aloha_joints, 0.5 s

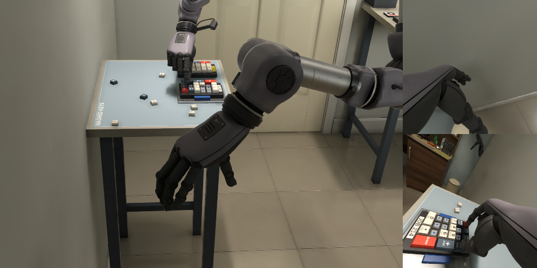R joints -32 43 103 85 -47 -71, 250 -355 58, 1 13 -99, 57 82 11, 18, tips 15 23 124, 23 70 126, 5 44 73, -11 40 65, -27 38 59. L joints 1 25 109 21 -71 8, 488 386 215, 0 0 -100, -100 0 0, 96, tips 15 12 123, 26 -105 124, 5 -106 125, -16 -106 122, -40 -102 103. Torso joints 627. Base. Camera 724 992 700, -32 -80 -51, -94 35 4
[0.011, 0.437, 1.895, 0.369, -1.234, 0.143, 1.00, 0.015, 0.012, 0.123, 0.026, -0.105, 0.124, 0.005, -0.106, 0.125, -0.016, -0.106, 0.122, -0.040, -0.102, 0.103, -0.552, 0.743, 1.792, 1.483, -0.827, -1.243, 0.19, 0.015, 0.023, 0.124, 0.023, 0.070, 0.126, 0.005, 0.044, 0.073, -0.011, 0.040, 0.065, -0.027, 0.038, 0.059, 0.627, 0.000, 0.000, 0.000]

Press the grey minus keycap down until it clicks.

[0.009, 0.444, 1.895, 0.373, -1.233, 0.145, 1.00, 0.015, 0.012, 0.123, 0.026, -0.105, 0.124, 0.005, -0.106, 0.125, -0.016, -0.106, 0.122, -0.040, -0.102, 0.103, -0.526, 0.693, 1.744, 1.471, -0.852, -1.286, 0.19, 0.015, 0.023, 0.124, 0.022, 0.070, 0.126, 0.005, 0.043, 0.074, -0.011, 0.040, 0.066, -0.027, 0.038, 0.059, 0.627, 0.000, 0.000, 0.000]
